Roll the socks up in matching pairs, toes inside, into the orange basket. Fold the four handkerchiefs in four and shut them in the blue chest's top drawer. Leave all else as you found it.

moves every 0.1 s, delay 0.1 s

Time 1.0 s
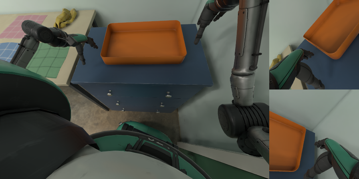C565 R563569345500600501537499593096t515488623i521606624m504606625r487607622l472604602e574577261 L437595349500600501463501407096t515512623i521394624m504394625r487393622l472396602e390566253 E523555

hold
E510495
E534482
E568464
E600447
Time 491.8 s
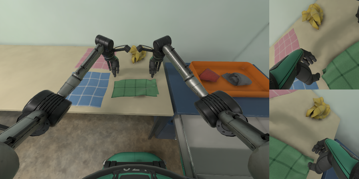C552 R532610369499595469503531595039t515520624i521574625m504574625r487575622l473576609e571574288 L474610370499595469498469405040t514481624i522425626m504426625r488425622l472423609e437573288 E500545

R500482500508500500500 L497484500508500500500
R500483500508500500500 L497484500508500500500
R500486500507500500500 L498487499506500499500
L498493499503500499500
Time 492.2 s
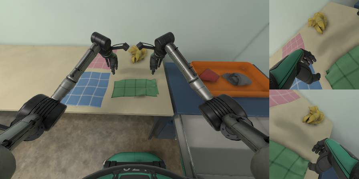C552 R532603370500598480503520598039t515520624i521574625m504575625r487575622l473576609e575575286 L473604370499598480498480402040t515481625i521426625m504426625r488425622l472423609e432575285 E500545

L499499500501500500500
hold
hold
B500502500
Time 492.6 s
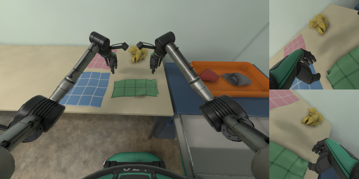C552 R532602370499598483503517598039t515520624i521574625m504575625r487575622l473576609e575576285 L472602370499598483498483402040t515481625i521426625m504426625r488425622l472423609e431575284 E500545

B500509500
B501519499
B501529498
B501539498
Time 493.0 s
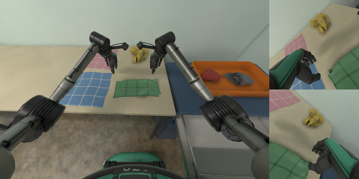C552 R531602370499598483503517598039t515520624i521574625m504575625r487575622l473576609e576576286 L472602370499598483498483402040t515481625i521426625m504426625r488425622l472423609e431575285 E500545

B501547498
B502553498
B502558498
B502563498
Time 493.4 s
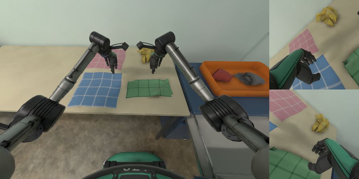C552 R532602370499598483503517598039t515520624i521574625m504575625r487575622l473576609e578576286 L472602370499598483498483402040t515481625i521426625m504426625r488425622l472423609e434575284 E500545

B502565497
B502565497
B502563497
B502560498
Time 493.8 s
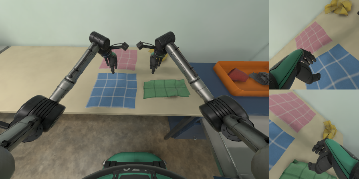C552 R532602370499598482503518598039t515520624i521574625m504575625r487575622l473576609e576576285 L473602370499598483498483402040t515481625i521426625m504426625r488425622l472423609e431575284 E500545

B501555498
B501548498
B501540498
B501532499
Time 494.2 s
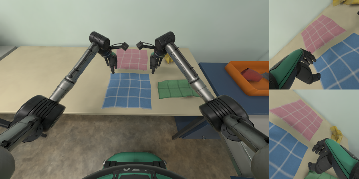C552 R532602370500598483503517598039t515520624i521574625m504575625r487575622l473576609e578576286 L473602370500598483498483402040t515481625i521426625m504426625r488425622l472423609e434575284 E500545

L503499500 B501522499
B501511500
hold
hold
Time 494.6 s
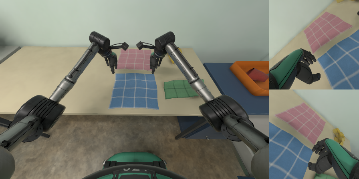C552 R532602370500598482503518598039t515520624i521574625m504575625r487575622l473576609e576576285 L473602370500598483498483402040t515481625i521426625m504426625r488425622l472423609e432575284 E500545

hold
hold
hold
hold
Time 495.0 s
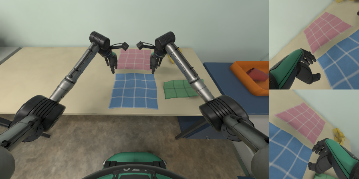C552 R532602370499598483503517598039t515520624i521574625m504575625r487575622l473576609e575576286 L473602370499598483498483402040t515481625i521426625m504426625r488425622l472423609e431575285 E500545

hold
R501500499l500501500 L501500499
R500504494501500500500t500497500i500503500m500503500r500503500l500504500 L501504494501500500500t500503500i500497500m500497500r500497500l500497500
R500508488503500500500l500503500 L502508489503500500500
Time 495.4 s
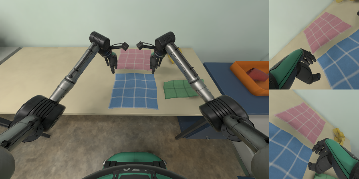C552 R532602370499598483503517598040t515520624i521574625m504575625r487575622l473577609e575576285 L473602370499598483498483402040t515481625i521425625m504426625r488425622l472423609e431575284 E500545

R500510484504500500500t500497500 L503510486504500500500t500502500
R501509484503500500500i500501500 L503510485503501500500
R501510485503500500500 L503510485503501500500
R501510485503500500500 L503510486503500499500
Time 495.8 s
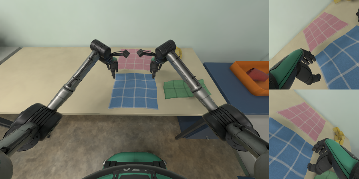C552 R532606364499599488503512599046t515516624i521577625m504577625r487578622l472579609e579581280 L474607365499599488497488401046t515484625i521423625m504423625r488422622l472420609e428580280 E500545

R501511485503500500500 L503510487503500499500
R500510485503500500500 L503510486503500500500
R501510485503500499500 L503511486503500500500
R501510484503500499500 L503511486503500500500
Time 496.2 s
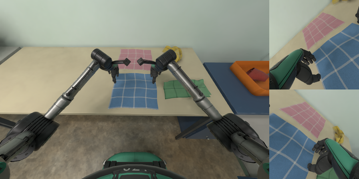C552 R533611358499600493503507600046t515516624i521577625m504577625r487578622l472579609e583585273 L475611359499600493497493400046t515484625i521423625m504423625r488422622l472420609e425584273 E500545

R501511485503500500500 L503510486503501500500
R501511485503500500500 L503510486503501500500
R500510485503500500500 L503510486503500499500
R500509485503500500500 L503510487503500499500
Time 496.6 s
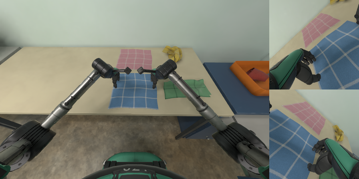C552 R533615352500600498503503600046t515516624i521577625m504577625r487578622l472579609e587589267 L476616353499600497497497400046t515484625i521423625m504423625r488422622l472420609e423587267 E500545

R500506491 L502506492
hold
hold
hold
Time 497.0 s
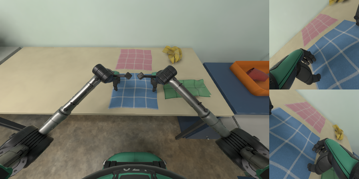C552 R533617349500600500503500600046t515516624i521577625m504577625r487578622l472579609e588590262 L477618351500600500497500400046t515484625i521423625m504423625r488422622l472420609e421589264 E500545

hold
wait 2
L499499500
hold
hold
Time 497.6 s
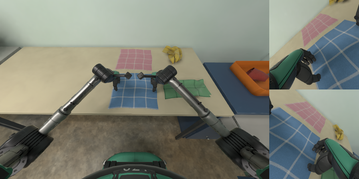C552 R533617349500600500503500600046t515516624i521577625m504577625r487578622l472579609e588590263 L477618351500600499496499400046t515484625i521423625m504423625r488422622l472420609e421589264 E500545

L500500499
hold
R500501499 L500502500
R500505499500501500500 L500505500
R500508499 L500508499
R500508500 L500509499
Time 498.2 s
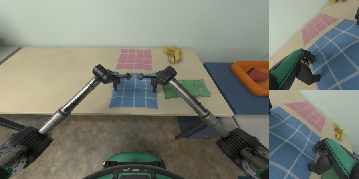C552 R533619349500600500504500600046t515516624i521577625m504577625r487578622l472579609e588591262 L477619351500600499497499400046t515484625i521423625m504423625r488422622l472420609e421589263 E500545

R500506500 L500507500
L500503500
hold
L500501500500500501500
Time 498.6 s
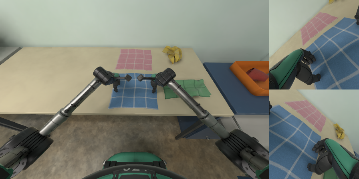C552 R533620349500600500504500600046t515516624i521577625m504577625r487578622l472579609e588591262 L477621351500600500497500400045t515484625i521423625m504423625r488422622l472420609e421590263 E500545

hold
R499501499500500500500 L500501500500500500500
hold
R500501500
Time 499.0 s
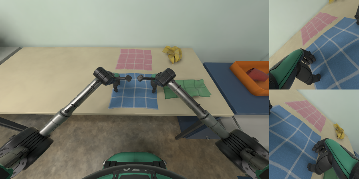C552 R533620349500600500504500600046t515516624i521577625m504578625r487578622l472579609e588591261 L477621351500600500497500400045t515484625i521423625m504423625r488422622l472420609e421590263 E500545

hold
R500503500 L500503500
R500505500 L500505500m501499501
Rm500500501 L500506500i499499501
R500506500
R500507500 L500507500t501500500
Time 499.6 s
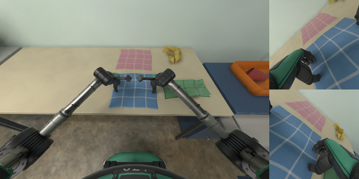C552 R533621349500600501504499600046t515516624i521577625m504577625r487578622l472579609e588591262 L477621351500600501497501400045t514484625i521423625m504423625r488422622l472420609e421590263 E500545

hold
R500508500 L499508500i500498500m500498501
hold
Li501498500m499498501
hold
Rt501501501 Lt502500500
Rm501501501 Li500498500
Rt501503500i500498500m500498500r500497500l500497500 Lt501497500i500503500m500502501r500503500l500502500
Rt500505500i500495500m500495500r500495500l500494500 Lt501495500i500505500m500505500r500505500l500504500
R500507500r500495500 Li500505500r500505500l500504500
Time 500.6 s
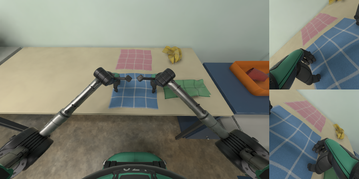C552 R533621349500600501504499600045t515517625i521577625m504577625r487577622l472579609e588591262 L477621352500600501496501400045t514484624i521423626m504423625r488423622l472421609e421590263 E500545

Ri500495500m500496500r500494500l500494500 Lt500495500i500506500m500505500r500505500l500504500
Rt501506500i500495500m500496500r500494500l500495500 Lt500495500i500506500m500505500r500505500l500504500
Ri500495500m500496500r500494500l500495500 Lt500495500i500506500m500505500r500505500l500505500
R501508500t501506500i500495500m500496500r500494500l500495500 Lt501495500i500506500m500505500r500505500l500505500
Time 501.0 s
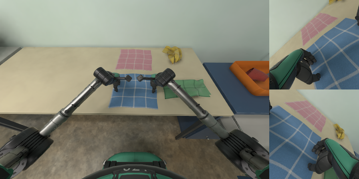C552 R533621349499600500504500600039t514518625i521571625m504571625r487569622l472571609e588591262 L477621352500600501497501400037t514481625i521428626m504429625r488430622l472426609e421590263 E500545

Rt501507499i500495500m500496500r500494500l500495500 Lt501494500i500506500m500505500r500505500l501505500
Ri500495500m500496500r500494500l500495500 Lt501494500i500507500m500505500r500505500l501506500
R501507501t501502500i500495500m500496500r500494500l500495500 Lt500493500i500507500m500505500r500505500l500506500
Ri500495500m500496500r500494500l500495500 Lt500493500i500507500m500505500r500505500l500505500
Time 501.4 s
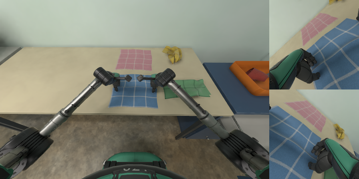C552 R533621349499600501504499600029t515523624i521566625m504566625r487562622l472565609e588591262 L477621352500600501497501400028t515478625i521434626m504436625r488436622l473433609e421590263 E500545

R501508500i500495500m500496500r500494500l500495500 L499508499t500493499i500502499m500505500r500505500l500506500
Ri500495500m500496500r500494500l500495500 Lt501492499m500505500r500505500l500506500
Ri500495500m500496500r500494500l501495500 Lm500505500r500505500l500506500
Ri500495500m500496500r500494499l501495500 Lm500505500r500505500l500506500
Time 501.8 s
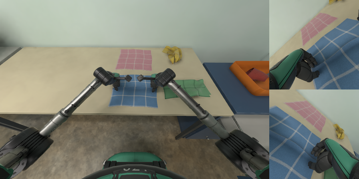C552 R533621349499600501504499600023t515523624i521561625m504561625r487554622l472558609e588591262 L477621351500600501497501400017t514472625i521438625m504442625r488443622l472441610e421590263 E500545

Ri500495500m500495500r500495499l500495500 Lt500494500i500499500m500505500r500505500l500506500
Ri500495500m500495500l500495500 Lt500493499m500505500r500505500l500506500
R500508499i500495500m500495500l500496500 Lt501492499m500505500r500505500l500505500
Ri500495500m500495500 Lt501491499i500499500m500505500r500504500
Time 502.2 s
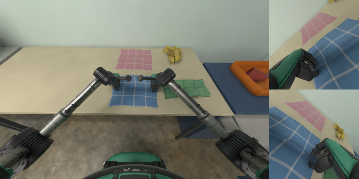C552 R533621349499600501504499600018t515523624i521555626m504556625r487548621l472552609e588591262 L477621351500600500496500400013t514471625i521438625m504448625r488448622l472447610e421590263 E500545

Ri500495499m500495500
Ri500495499m500495500 Lt501491499
R500508500t500506500i500499500m500501500 Lt501490499i500499500
Rt501522495i499492496m500498498 Lt501489499
